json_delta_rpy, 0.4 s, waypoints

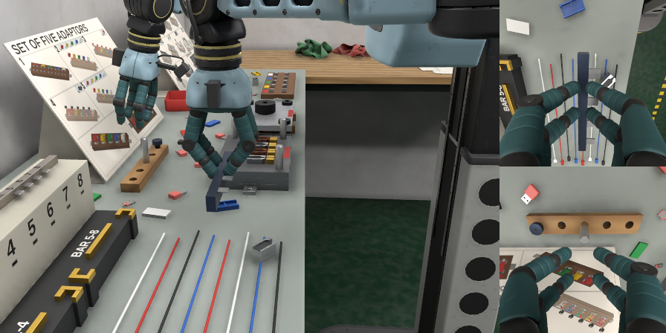R 574 66 114, 23 0 -97, 0 100 0, 24, tips 19 -20 131, 19 20 131, -19 20 131, -19 -20 131. L 355 349 135, 0 0 -100, -100 1 0, 5, tips 18 11 130, 19 -11 130, -19 -11 130, -19 11 130. Base. Camera 250 968 392, 10 -92 -39, -99 -10 -2

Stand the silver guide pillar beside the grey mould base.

{"right": {"position": {"x": 1.5, "y": 2.9, "z": -45.1}, "rotation": {"roll": 0.2, "pitch": -0.2, "yaw": 0.0}, "thumb": {"thumb_x": 0.0, "thumb_y": -0.1, "thumb_z": 0.0}, "index": {"index_x": 0.0, "index_y": 0.1, "index_z": -0.1}, "middle": {"middle_x": 0.0, "middle_y": 0.1, "middle_z": -0.1}, "ring": {"ring_x": 0.0, "ring_y": -0.1, "ring_z": 0.0}}, "left": {"position": {"x": 0.1, "y": -0.3, "z": 0.9}, "rotation": {"roll": 0.1, "pitch": 0.0, "yaw": 0.0}, "grip": 0.00, "thumb": {"thumb_x": 0.0, "thumb_y": -23.2, "thumb_z": -12.2}, "index": {"index_x": 0.0, "index_y": 37.7, "index_z": -29.2}, "middle": {"middle_x": 0.0, "middle_y": 37.9, "middle_z": -29.9}, "ring": {"ring_x": 0.0, "ring_y": -37.1, "ring_z": -27.1}}}
